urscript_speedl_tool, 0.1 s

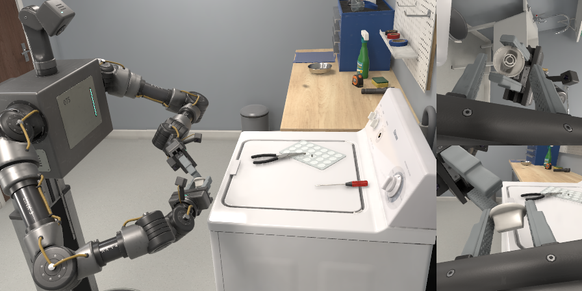R -107 643 1091, 28 -2 96, 92 -27 -28, 39. L -122 632 1108, 50 30 -81, -28 -83 -48, 54. Camera 775, -4 43 90, 100 9 0

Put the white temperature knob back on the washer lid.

speedl(in_tool([0.000, 0.000, 0.000, 0.00, 0.00, 0.00]), a=5) # right
rq_move(187) # right
speedl(in_tool([0.003, 0.001, 0.048, 0.00, 0.00, 0.00]), a=5) # left
rq_move(129) # left
